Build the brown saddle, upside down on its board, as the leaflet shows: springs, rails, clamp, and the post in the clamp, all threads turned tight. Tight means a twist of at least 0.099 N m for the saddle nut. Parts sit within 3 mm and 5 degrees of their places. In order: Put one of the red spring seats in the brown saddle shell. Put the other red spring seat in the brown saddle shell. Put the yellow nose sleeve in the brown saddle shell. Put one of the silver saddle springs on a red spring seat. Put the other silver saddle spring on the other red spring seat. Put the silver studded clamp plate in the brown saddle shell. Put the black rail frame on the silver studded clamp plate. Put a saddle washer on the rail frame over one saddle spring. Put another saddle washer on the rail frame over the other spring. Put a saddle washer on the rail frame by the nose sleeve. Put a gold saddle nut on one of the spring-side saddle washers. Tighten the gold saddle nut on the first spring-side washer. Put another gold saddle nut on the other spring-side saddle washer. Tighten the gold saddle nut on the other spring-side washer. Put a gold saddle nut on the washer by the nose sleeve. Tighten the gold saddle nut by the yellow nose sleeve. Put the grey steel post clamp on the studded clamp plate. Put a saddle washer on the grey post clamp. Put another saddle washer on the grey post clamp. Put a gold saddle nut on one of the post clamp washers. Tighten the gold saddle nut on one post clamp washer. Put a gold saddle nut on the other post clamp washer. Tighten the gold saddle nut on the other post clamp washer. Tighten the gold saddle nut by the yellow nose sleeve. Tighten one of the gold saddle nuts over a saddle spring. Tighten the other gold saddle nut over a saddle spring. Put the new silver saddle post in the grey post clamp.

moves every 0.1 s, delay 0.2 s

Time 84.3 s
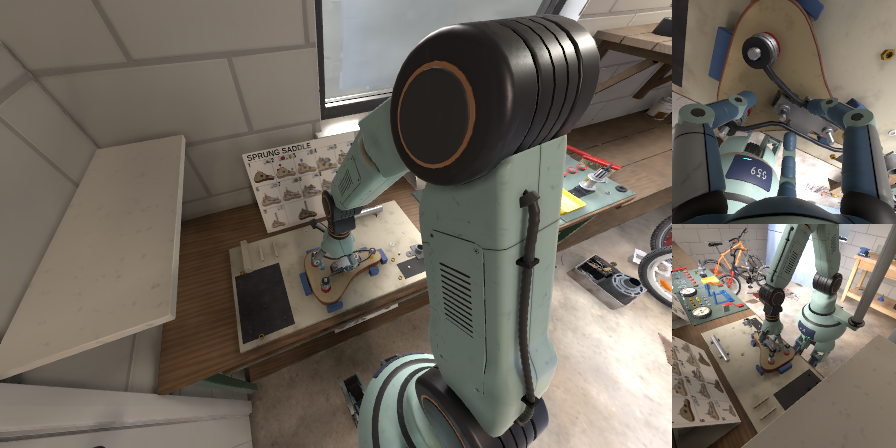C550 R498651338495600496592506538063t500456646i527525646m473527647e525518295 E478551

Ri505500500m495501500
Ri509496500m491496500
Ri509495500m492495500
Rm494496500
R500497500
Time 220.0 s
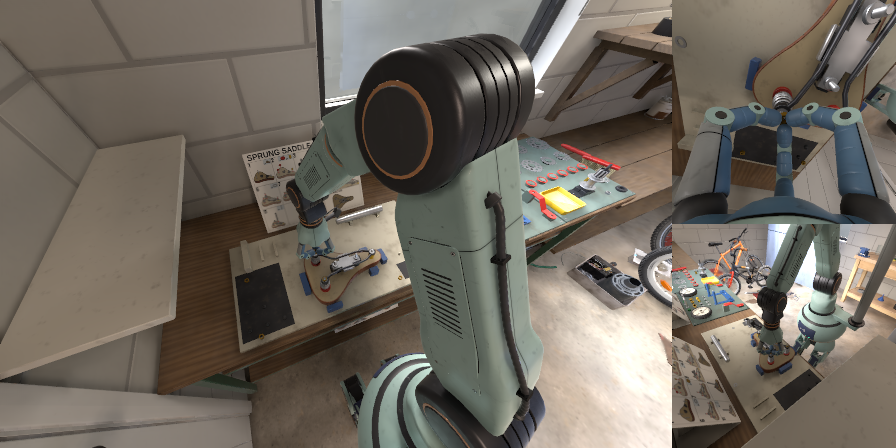C550 R482646344500600500521500402008t500488632i510506633m490507632e518521297 E478551

hold
R500500500
hold
R500499500
R499496499500499500500
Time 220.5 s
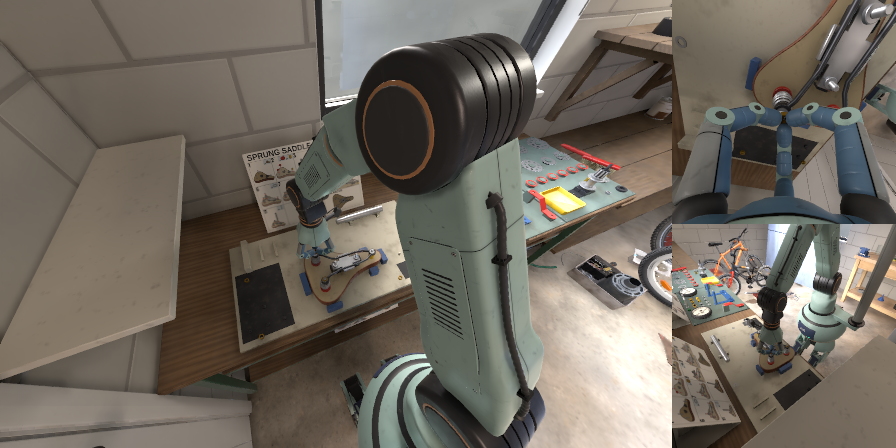C550 R483646344500600500521500402007t500488633i510506633m490506633e518521296 E478551

R499495499
hold
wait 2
R500501500
R499503500
R498505499
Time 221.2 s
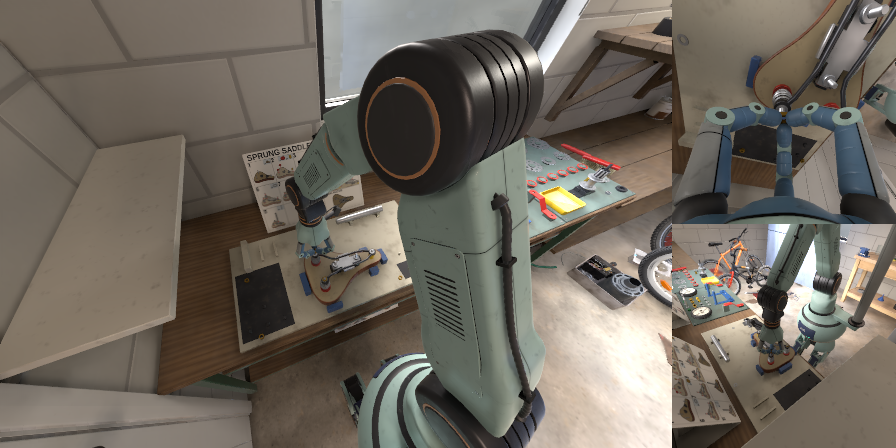C550 R482644344500600500522500402007t500488633i510506633m490506633e519520295 E478551

R498506499
R499506499
R500500500
hold
hold
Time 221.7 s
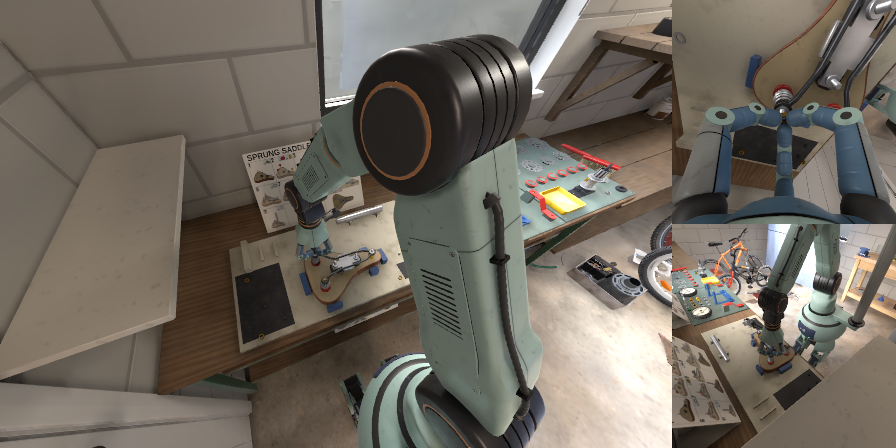C550 R482646344500600500522500402008t500488632i510506633m490507633e518521297 E478551

hold
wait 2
R500496500
R500494500t500501500i496497497
R500495499
hold
